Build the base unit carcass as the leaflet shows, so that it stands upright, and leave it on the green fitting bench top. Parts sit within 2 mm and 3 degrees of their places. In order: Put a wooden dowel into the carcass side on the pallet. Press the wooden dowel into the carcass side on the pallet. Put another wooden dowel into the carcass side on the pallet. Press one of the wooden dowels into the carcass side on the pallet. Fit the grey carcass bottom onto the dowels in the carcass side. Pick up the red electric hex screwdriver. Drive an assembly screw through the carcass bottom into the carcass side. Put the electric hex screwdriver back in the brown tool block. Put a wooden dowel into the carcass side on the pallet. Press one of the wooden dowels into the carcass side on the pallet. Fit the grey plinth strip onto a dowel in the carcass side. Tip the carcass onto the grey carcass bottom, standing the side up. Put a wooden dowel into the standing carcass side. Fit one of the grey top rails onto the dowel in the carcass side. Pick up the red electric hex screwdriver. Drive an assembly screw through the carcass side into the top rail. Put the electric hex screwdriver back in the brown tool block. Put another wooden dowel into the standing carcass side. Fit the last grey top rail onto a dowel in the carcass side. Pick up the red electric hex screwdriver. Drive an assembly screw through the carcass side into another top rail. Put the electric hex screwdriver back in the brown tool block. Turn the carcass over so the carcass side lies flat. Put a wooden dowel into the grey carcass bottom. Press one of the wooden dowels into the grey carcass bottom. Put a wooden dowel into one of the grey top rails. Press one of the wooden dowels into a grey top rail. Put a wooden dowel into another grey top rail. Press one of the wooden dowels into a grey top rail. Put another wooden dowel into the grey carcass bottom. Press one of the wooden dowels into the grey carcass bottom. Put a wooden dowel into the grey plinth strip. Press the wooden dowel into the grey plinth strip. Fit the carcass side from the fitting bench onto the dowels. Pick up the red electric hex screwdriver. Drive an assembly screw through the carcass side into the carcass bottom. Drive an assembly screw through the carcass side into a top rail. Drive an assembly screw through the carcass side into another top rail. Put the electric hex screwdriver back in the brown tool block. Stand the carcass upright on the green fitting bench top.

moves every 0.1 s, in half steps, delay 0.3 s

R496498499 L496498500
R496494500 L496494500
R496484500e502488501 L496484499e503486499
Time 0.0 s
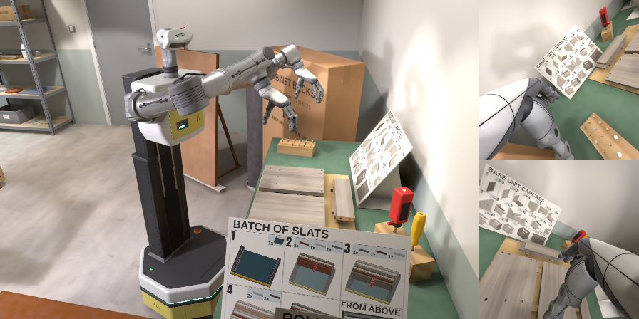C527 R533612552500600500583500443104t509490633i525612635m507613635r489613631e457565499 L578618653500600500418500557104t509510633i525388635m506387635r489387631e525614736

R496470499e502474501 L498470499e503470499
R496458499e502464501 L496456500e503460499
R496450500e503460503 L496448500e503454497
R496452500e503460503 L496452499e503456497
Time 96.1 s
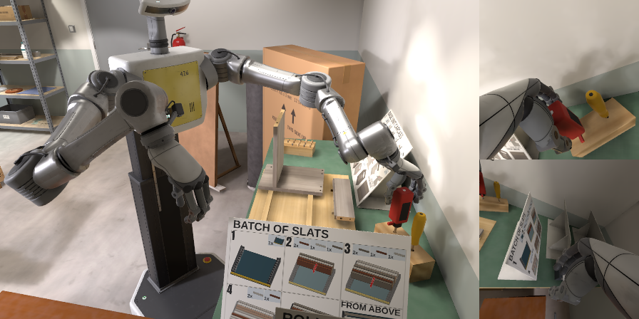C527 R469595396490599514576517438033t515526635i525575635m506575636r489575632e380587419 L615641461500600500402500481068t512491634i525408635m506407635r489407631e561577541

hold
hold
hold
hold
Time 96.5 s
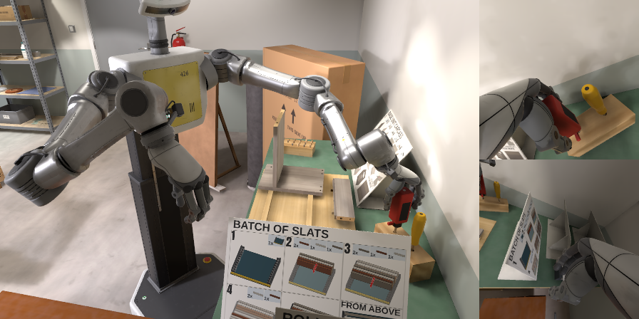C527 R469595396490599514576517438033t515526635i525575635m506575636r489575632e380587419 L615644461500600500402500481068t512491634i525408635m506407635r489407631e560578541

L499496504
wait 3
Lt500498500i500503500m500503500r500503500
Lt501496500i500505500m500505500r500505500
Li500505500r500505500
Lt501496500i500505500m500505500r500505500
Lt501496500i500505500m500505500r500505500
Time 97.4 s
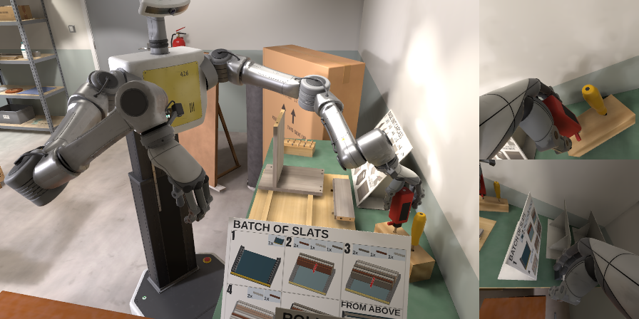C527 R469595396490599514576517438033t515526635i525575635m506575636r489575632e380587419 L615644461500600500402500481066t512491634i525409635m506408635r489408631e560578541

Lt501496500i500505500m500505500r500505500
Lt501496500i500505500m500505500r500505500
Lt501496500i500505500m500505500r500505500
Lt501496500i500505500m500505500r500505500
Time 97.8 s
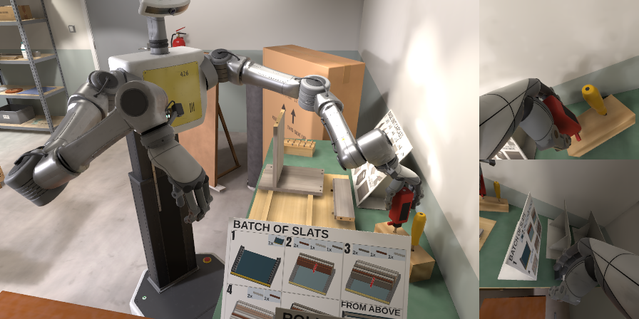C527 R469595396490599514576517438033t515526635i525575635m506575636r489575632e380587419 L615644461500600500402500481054t513485634i525416635m506415635r489415631e560578541

Lt501496500i500505500m500505500r500505500
Lt501496500i500505500m500505500r500505500
Lt501496500i500502500m500504500r500505500
Lt500499500m501500500r500505500
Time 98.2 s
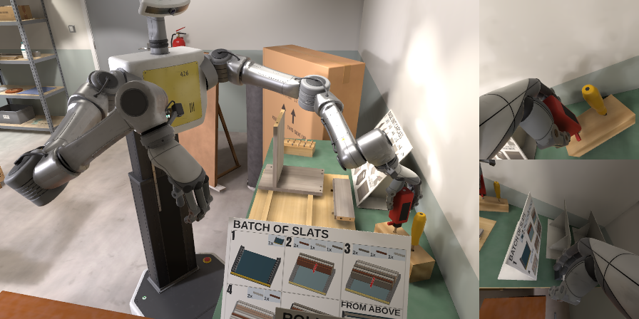C527 R469595396490599514576517438033t515526635i525575635m506575636r489575632e380587419 L615644461500600500402500481043t513481634i525422635m506421635r489421631e560578541

Lt502478495i499512497m500505498
Lt504459486i498523493m500511496
Lt507447475i497531488m499516494
Lt506450476
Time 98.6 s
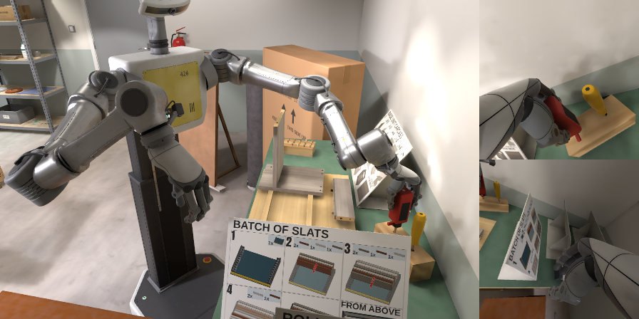C527 R469595396490599514576517438033t515526635i525575635m506575636r489575632e380587419 L615644461500600500402500481040t514479634i525423636m507423635r489427631e560578541

Lt507449476i497534487m499519494r500502500
Lt506450476m499520493
Lt506450476m499520493r500502500
Lt507448474i487529488
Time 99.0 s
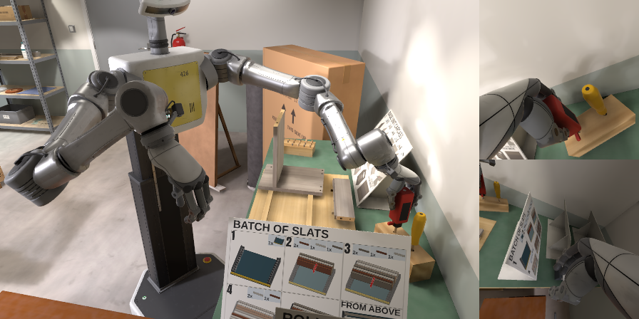C527 R469595396490599514576517438033t515526635i525575635m506575636r489575632e380587419 L615644461500600500402500481035t514475634i525424635m506423635r489429631e560578541

L499482502t508447474
L499456502t508448474
L499432502t508449475i493532487
L496420505t508449475i494533486
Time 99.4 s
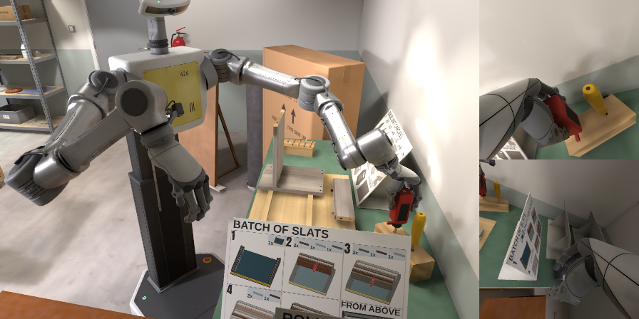C527 R469595396490599514576517438033t515526635i525575635m506575636r489575632e380587419 L615644461500600500402500482035t514476634i531426635m507423636r489431631e560578541

L496418511500504500500t508449475e509458505
L495422519500512500500t508449475e517458524
L491428533500524500500t508449475m499521492e528462549
Re504500500 L487440551499538502500t508449475i491533486e535464582
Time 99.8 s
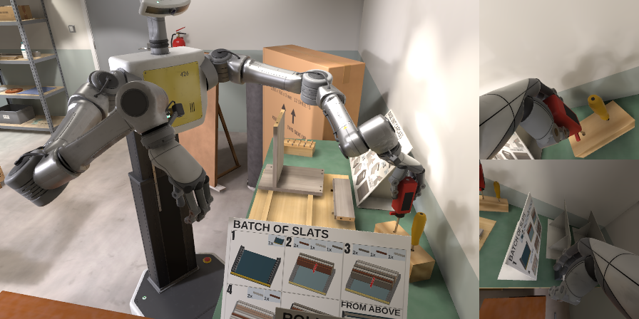C527 R469595396490599514576517438033t515526635i525575635m506575636r489575632e380587419 L615630461500600500402500482035t514475634i530426636m507423636r489431631e563570544

Re504502500 L484446563499544502500t508449475e535464597
L484448564501546503500t509449475e527470596
L486456553501540503500t509448475i489533486e516472575
L490468537499528502500t509448475
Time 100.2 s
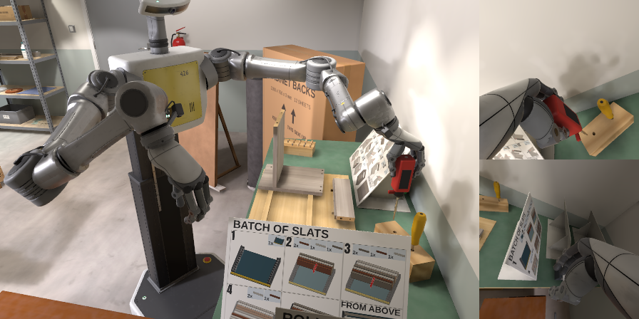C527 R469595396490599514576517438033t515526635i525575635m506575636r489575632e379587419 L613616469501600500400501504035t514475634i532426635m507423636r489431631e571561563

L492482521500516500500t509449475
L496490509
Lt509449475i499534486
L497496501499500502500t509449475
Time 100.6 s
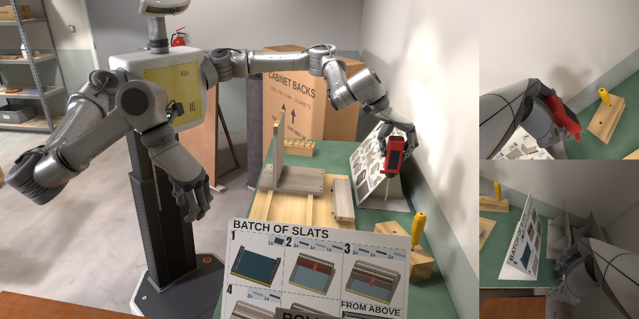C527 R469595397490599514576517438033t515526635i525575635m506575636r489575632e380587419 L611608478501600500404501529035t514475634i523424636m505424636r489431631e573556577

Lt509449475
Lt509449475
Lt509449475 B498500503
Lt509449475 B494500512
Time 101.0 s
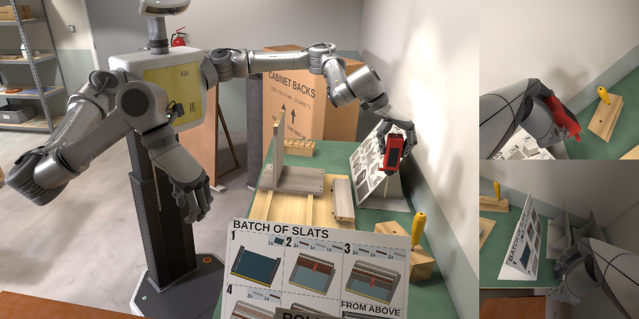C527 R469595396490599514576517438033t515526635i525575635m506575636r489575632e380587419 L610608479500600500405500530035t514475634i522424636m505424636r489431631e573556577

Lt508449475 B487500524
Lt508449475 B481500537
Lt508449475 B475500548
Lt508449475 B470499558
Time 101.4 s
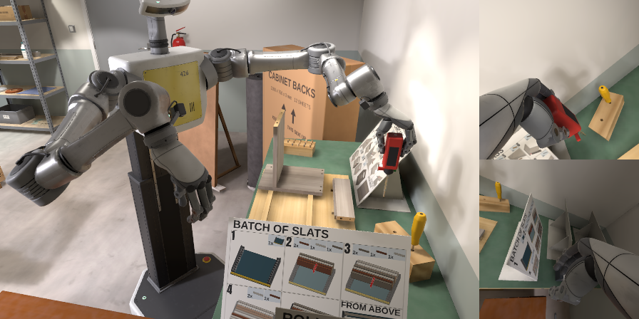C527 R472595398489598514578517440033t515526635i525575635m506575636r489575632e383587420 L611608484500600500404500528035t514475634i522424636m505424636r489431631e571556585

Lt508449475 B465499565
Lt508449475 B463499571
Lt507449475 B462498574
Lt507449475 B461498574
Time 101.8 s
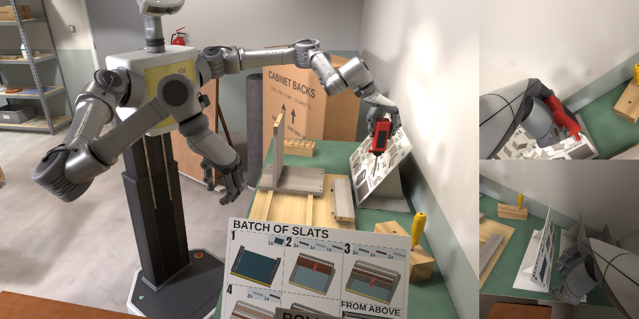C527 R490595418487599512587517453033t515526635i525575635m506575636r489575632e400587425 L614608525500600500401500512035t514475634i522424636m505424636r489431631e557556621

Lt507449475 B462498573
Lt507449475 B464499569
Lt507449475 B467499563
Lt507449475 B472499553
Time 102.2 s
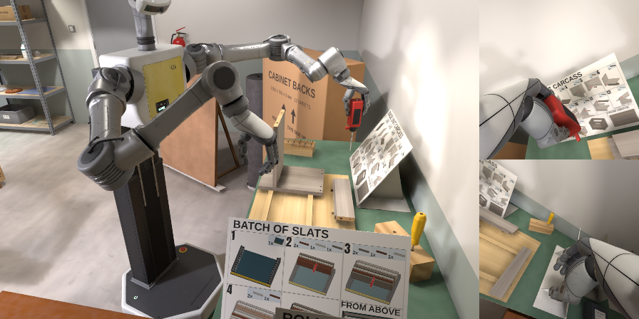C527 R509595450485598508595517473033t515526635i525575635m506575636r489575632e420587436 L606608582500600500401500490035t514475634i522424636m505424636r489431631e529556662

Lt507449475 B478500543
Lt506449475 B484500532
Lt506449476 B490500519
Lt506449476
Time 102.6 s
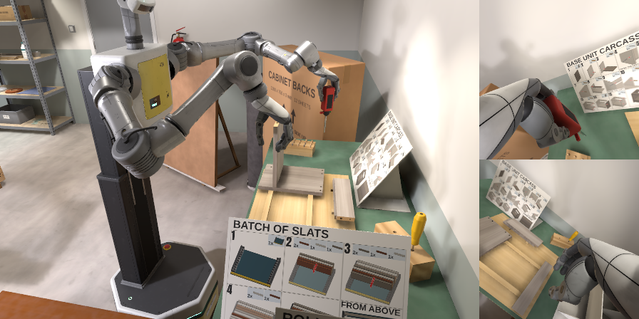C527 R519594478484599505598517491033t515526635i525575635m506575636r489575632e434587448 L590608625500600499404500472035t514475634i522424636m505424636r489431631e503556688

Lt506449476
Lt506449476
L496494500t506449476
Lt505449476
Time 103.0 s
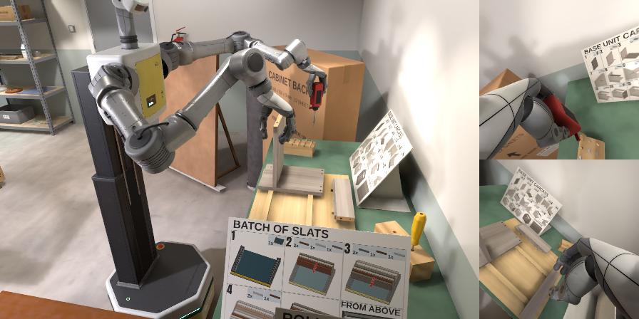C527 R521595486484599505599517496033t515526635i525575635m506575636r489575632e436587450 L585608636500600499405500468035t514475634i522424636m505424636r489431631e497556692

Lt505449476
Lt505449476
Lt505449476
Lt505449476r499500500
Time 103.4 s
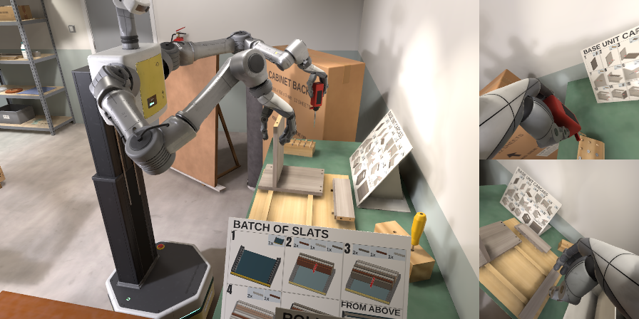C527 R521595485484599505599517496033t515526635i525575635m506575636r489575632e436587450 L586608636500600500405500468035t514475634i522424636m505424636r489431631e497556693

Lt505449476
L492496503500504500500t504449476
L480498512500514500500t504449476r501500500
L471504521500524500500t504450476
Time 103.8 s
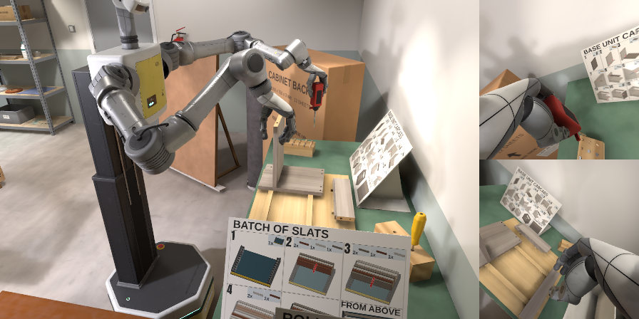C527 R521595485484599505598517496033t515526635i525575635m506575636r489575632e436587450 L586608636500600500405500468035t514475634i522424636m505424636r488431631e497556693

L461508530500534500500t504450476
L456510537500542500500t504449476
L454510536498544499500t504449476
L452510535498544499500t503449476m501520492
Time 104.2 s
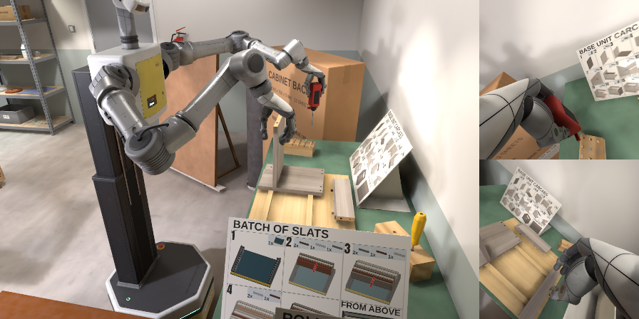C527 R521595485484599505599517496033t515526635i525575635m506575636r489575632e436587450 L582609638500600500402500481035t514475634i522424636m505424636r489431631e492556701

L452512535500544500500t503449476
L452512535500544500500t503449476
L454510536500544500500t503449476e456480537
L454510536499544502500t503449476e458474531
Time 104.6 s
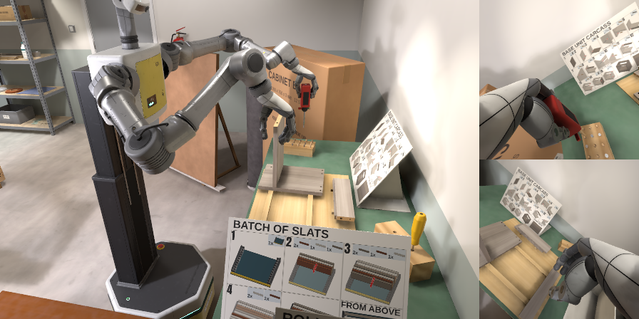C527 R521595485484599505599517496033t515526635i525575635m506575636r489575632e436587450 L572612646501600500401501514035t514475634i522424636m505424635r489431631e480554714

L452510535497546501500t503450476
L453510533498544499500t503450476
L457508533500540500500t502450476
L463508529500536500500t502449476
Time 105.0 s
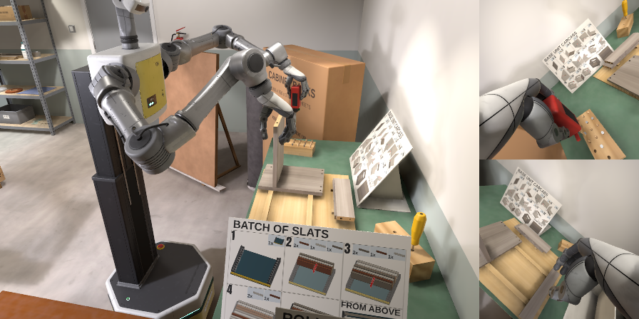C527 R521595485484599505599517496033t515526635i525575635m506575636r489575632e436587450 L562616654501600500411501546035t514475634i523424636m505424635r489431631e469549722

L471504519499526502500t502450476
L480502512501516503500t502450476r499500500
Lt502450476
L496496500500502500500t502450476
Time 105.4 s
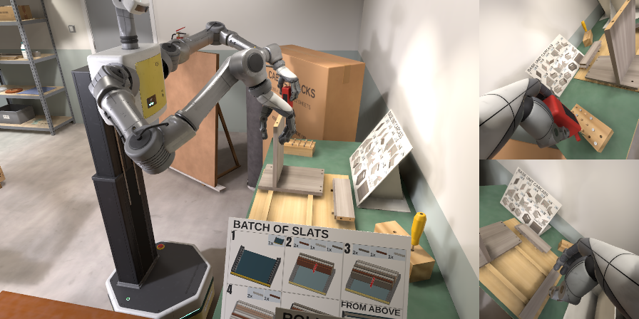C527 R521595485484599505599517496033t515526635i525575635m506575636r489575632e436587450 L554619661502600499428501570035t514475634i523424636m505424635r489431631e463547726

Lt501450476i499533487
Lt501450476r501500500
Lt501450476
Lt501450476
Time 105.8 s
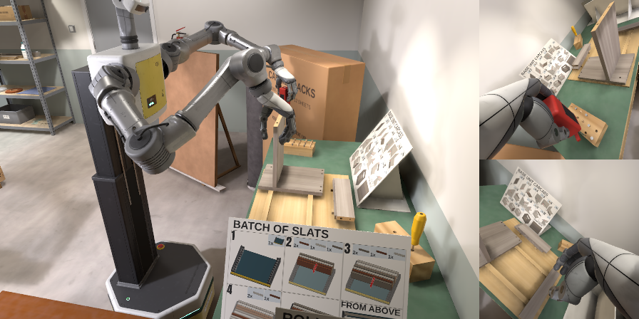C527 R521595485484599505598517496033t515526635i525575635m506575636r489575632e436587450 L552619662501600500432501573035t514475634i522424636m505424635r488431631e463546726

L497494497t501450476
Lt501450476
L495496496t500450476
Lt500450476
Lt500450476
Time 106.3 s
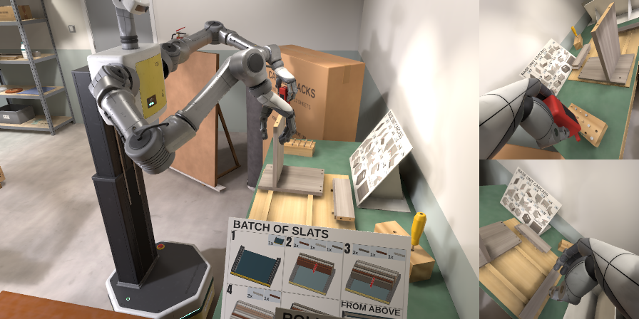C527 R521595485484599505599517496033t515526635i525575635m506575636r489575632e436587450 L552619662501600500432501573035t514475634i522424636m505424635r489431631e463546726

Lt500450476m501520491
L497508501499500502500t500450476
L497526501497500501500t500450476
L496534499497500501500t500450476m501520492
L496530499497500501500t499450476
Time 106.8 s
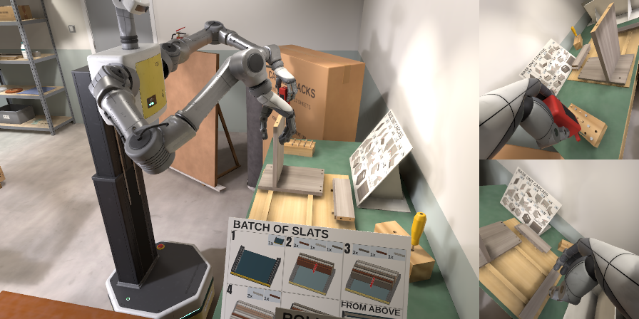C527 R521595485484599505599517496033t515526635i525575635m506575636r489575632e436587450 L552619661501600499432501573035t514475634i522424636m505424635r489431631e463547726

L496524499t499450476
L496516499t499450476m500519492
L496508499500500500500t499449476
Lt499450476
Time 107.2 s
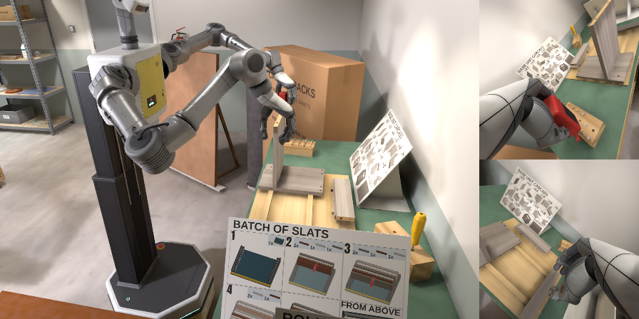C527 R521595485484599505599517496033t515526635i525575635m506575636r489575632e436587450 L552627661499600497432501573035t514476634i523424636m507424635r489431631e464550726

Lt499450476
Lt499450476
Lt498450476
L496498500t498450476
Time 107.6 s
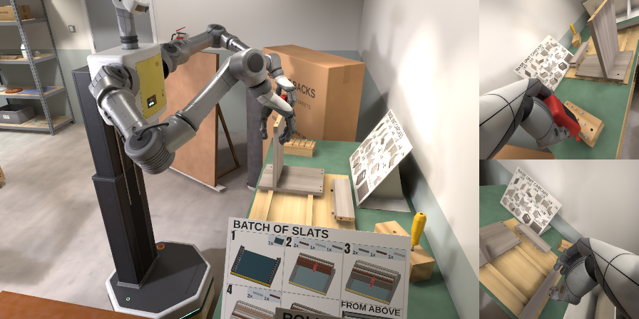C527 R521595485484599505599517496033t515526635i525575635m506575636r489575632e436587450 L552629661499600497432501573035t514476634i522424636m506424635r489431631e465551725

L495500502t498450476
L497502503t498450476
L497502501t498450476
L496500499t498450476
L497500497t498450476
Lt498450476
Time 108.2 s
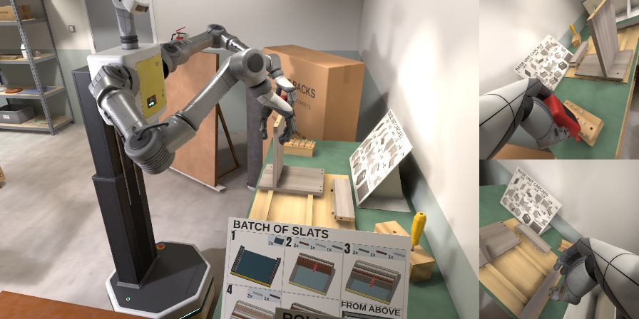C527 R521595485484599505599517496033t515526635i525575635m506575636r489575632e436587450 L552631662499600497432501573035t514476634i522424636m506424635r489431631e464551726

L496498499t497450476
L496498499t497450476
L496500499t497450476
L496500499t497450476
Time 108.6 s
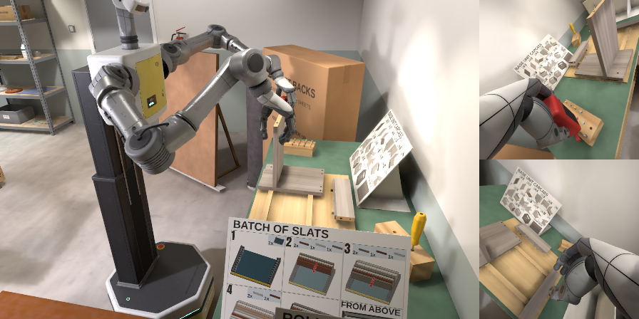C527 R521595485484599505599517496033t515526635i525575635m506575636r489575632e436587450 L552631662499600497432501573035t514476634i522424636m506424635r489431631e465551726

L498500499t497450476
L498500499t497450476
L496500499t497450476
L496502499t497450476
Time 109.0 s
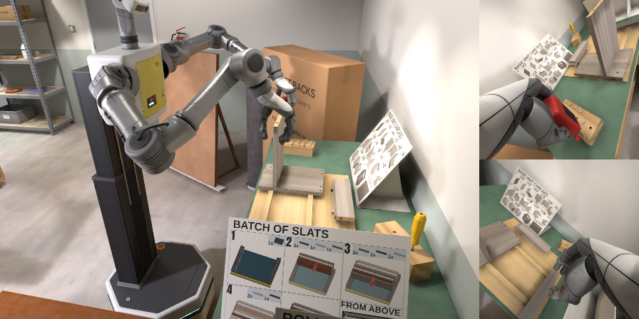C527 R521595485484599505599517496033t515526635i525575635m506575636r489575632e436587450 L552632662499600497432501573035t514476634i522424636m506424635r489431631e465552725

L496502499t497450476
Lt497449476
Lt497449476
Lt497449476
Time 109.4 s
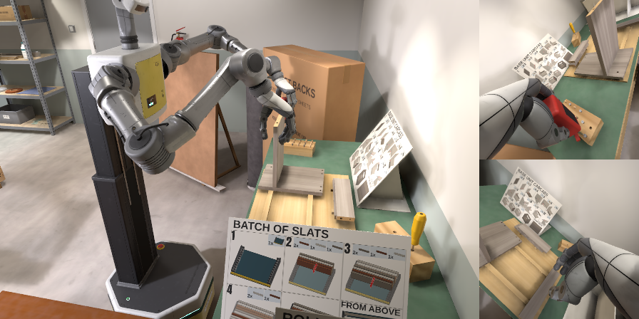C527 R521595485484599505599517496033t515526635i525575635m506575636r489575632e436587450 L552633662499600497432502573035t514476634i522424636m506424635r489431631e465552725

Lt497450476r499500500
L496500499t497450476
L496496499t497449476
L497492501t497449476
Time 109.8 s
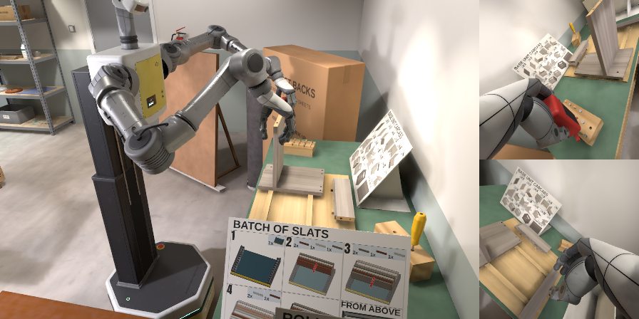C527 R521595485484599505599517496033t515526635i525575635m506575636r489575632e436587450 L552633662499600497432501573035t514476634i522424636m506424635r489431631e465552725

L497486501t497449476r501500500
L496480499t497449476
L497478497t497449476
L497478497t497449476
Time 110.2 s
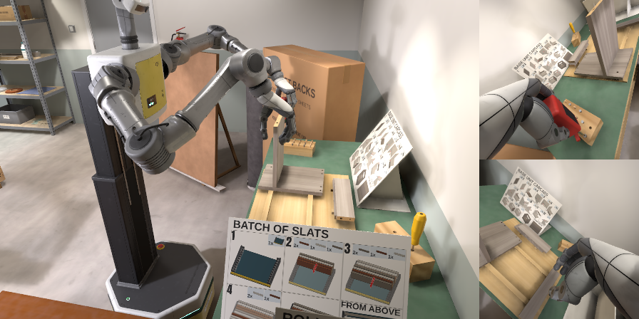C527 R521595485484599505598517496033t515526635i525575635m506575636r489575632e436587450 L552632662499600497432501573035t514476634i522424636m506424635r488431631e465552726

L498480499t497449476
L498486499t497449476
Lt497449476
L496494499t497449476
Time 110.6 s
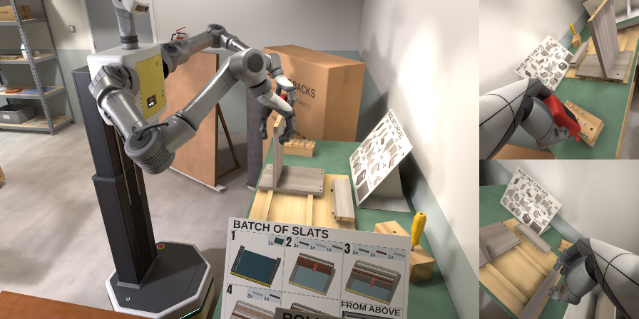C527 R521595485484599505599517496033t515526635i525575635m506575636r489575632e436587450 L552628662499600497432501573035t514476634i522424636m506424635r489431631e464550726

Lt497449476
Lt497449476
L496490499t497449476
L496472499t497449476
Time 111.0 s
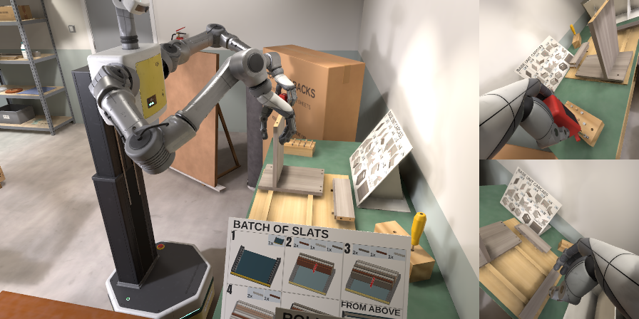C527 R521595485484599505599517496033t515526635i525575635m506575636r489575632e436587450 L552628662499600497432501573035t514476634i522424636m506424635r489431631e464550726

L496454499t497450476
L498446493t497450476
L500446483t497450476e510484491
L504450463t497449476e521488485
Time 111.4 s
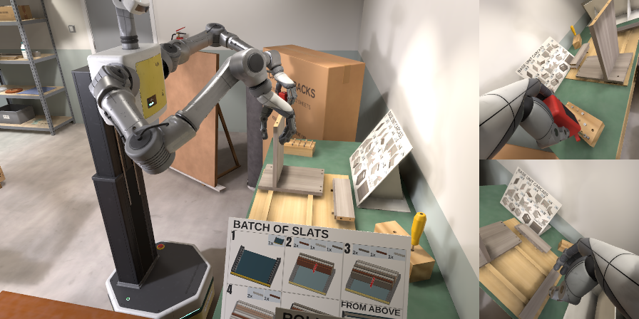C527 R521595485484599505598517496033t515526635i525575635m506575636r489575632e436587450 L552623662499600497432501573035t514476634i522424636m506424635r489431631e463548726

L506456451t497449476
L504468457t497450476
L503476471t497450476
L499486487t497450476
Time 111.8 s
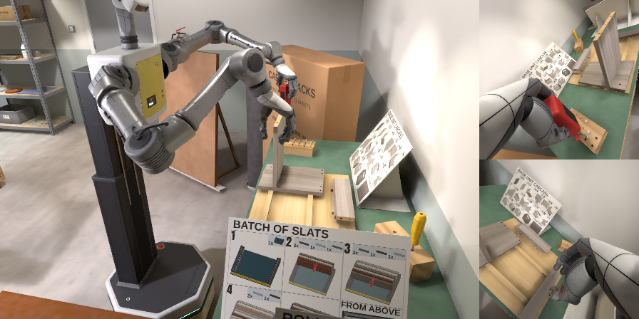C527 R521595485484599505599517495033t515526635i525575635m506575636r489575632e436587450 L553613655499600497432501573035t514476634i522424636m506424635r489431631e465545724

Lt497450476
Lt497450476
Lt497450476
Lt497450476 B498501500
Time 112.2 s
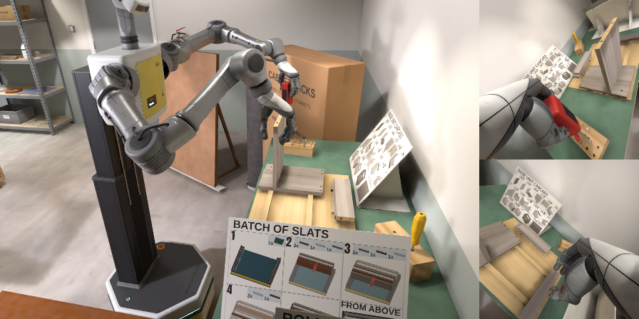C527 R521595485484599505599517496033t515526635i525575635m506575636r489575632e436587450 L554610651499600497432501573035t514476634i522424636m506424635r489431631e467545723

Lt497450476 B490507500
L496494500t497450476 B477515501
Lt497450476m500520492 B466522501
Lt497450476 B460526502
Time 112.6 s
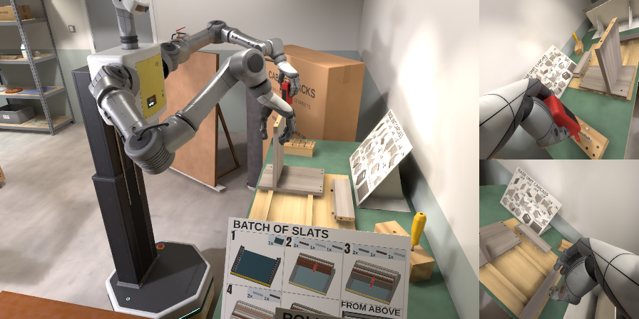C527 R521596486483598505598517496033t515526635i525575635m506575636r489575632e434587452 L553611652499600498432501573035t514476634i522424636m506424635r489431631e465545725

Lt497450476 B461525502
Lt497450476 B468520501
Lt497449476r499500500 B481512501
Lt497449476
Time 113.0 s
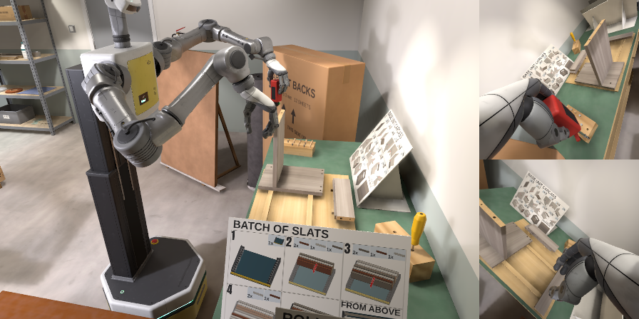C527 R505594502484599504599516496033t515526635i525575635m506575636r489575632e421587465 L537610669500600497432502573035t514476634i522424636m506424635r489431631e451545739

Lt497449476m500519492
Lt497450476
Lt497450476r501500500
Lt497450476
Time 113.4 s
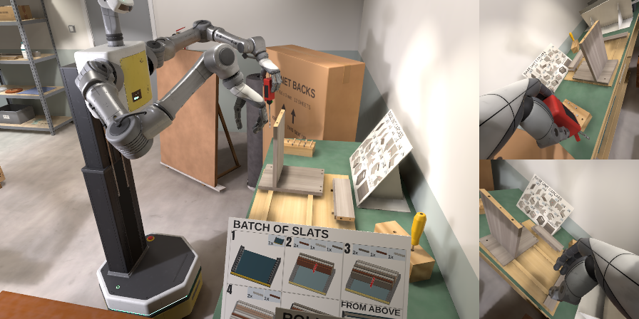C527 R504596505483598505598517496033t515526635i525575635m506575636r489575632e418587470 L535611671499600497432501573035t514476634i522424636m506424635r488431631e448546742

Lt497450476
Lt497450476
Lt497449476
Lt497449476
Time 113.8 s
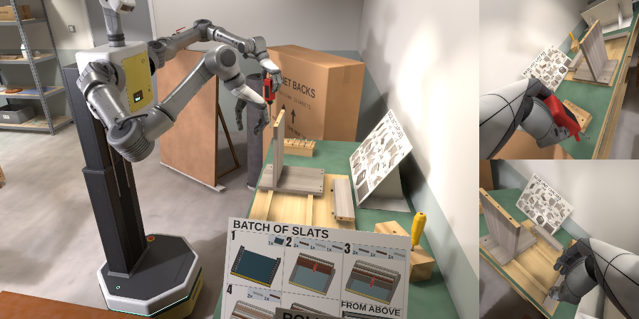C527 R502594506484599505599516496033t515526635i525575635m506575636r489575632e418587470 L534610673499600497431502573035t514476634i522424636m506424635r489431631e447545743

Lt497449476
Re498486495 Lt497450476
Re485452479 Lt497450476
R496496500e474422468 Lt497449476
